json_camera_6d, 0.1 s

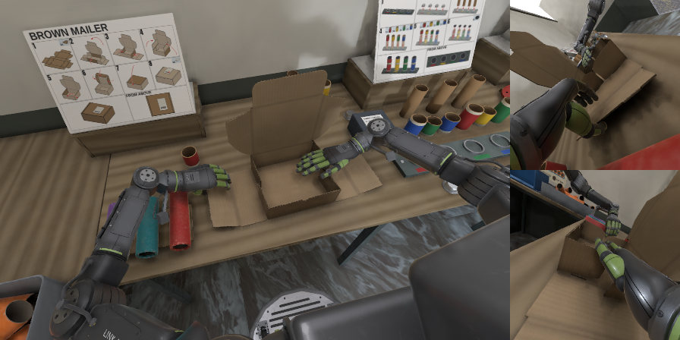R 231 32 798, -31 78 55, -92 -9 -39, 30, tips 56 104 74, 27 144 97, 4 153 102, -18 144 98, -40 123 84. L -117 62 765, 35 29 89, -90 37 23, 48, tips 15 -14 124, 21 -77 125, 4 -78 125, -12 -78 122, -28 -80 109. Base. Camera 686, -3 -59 -81
{"right": {"position": [0.231, 0.032, 0.798], "rotation": [0.252, 0.622, -0.742, -0.918, -0.089, -0.387], "gripper": 0.030, "thumb": [0.056, 0.104, 0.074], "index": [0.027, 0.144, 0.097], "middle": [0.004, 0.153, 0.102], "ring": [-0.018, 0.144, 0.098], "little": [-0.040, 0.123, 0.084]}, "left": {"position": [-0.117, 0.062, 0.765], "rotation": [0.263, 0.882, -0.391, -0.900, 0.370, 0.231], "gripper": 0.048, "thumb": [0.015, -0.014, 0.124], "index": [0.021, -0.077, 0.125], "middle": [0.004, -0.078, 0.125], "ring": [-0.012, -0.078, 0.122], "little": [-0.028, -0.080, 0.109]}, "base": [0.000, 0.000, 0.000]}

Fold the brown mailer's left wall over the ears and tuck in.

{"right": {"position": [0.233, 0.039, 0.804], "rotation": [0.247, 0.589, -0.770, -0.924, -0.096, -0.370], "gripper": 0.030, "thumb": [0.057, 0.103, 0.075], "index": [0.027, 0.143, 0.097], "middle": [0.004, 0.153, 0.102], "ring": [-0.018, 0.145, 0.097], "little": [-0.041, 0.123, 0.085]}, "left": {"position": [-0.098, 0.042, 0.739], "rotation": [0.262, 0.877, -0.403, -0.868, 0.397, 0.300], "gripper": 0.044, "thumb": [0.016, -0.019, 0.124], "index": [0.021, -0.077, 0.126], "middle": [0.004, -0.078, 0.125], "ring": [-0.012, -0.078, 0.122], "little": [-0.028, -0.080, 0.109]}, "base": [0.000, 0.000, 0.000]}
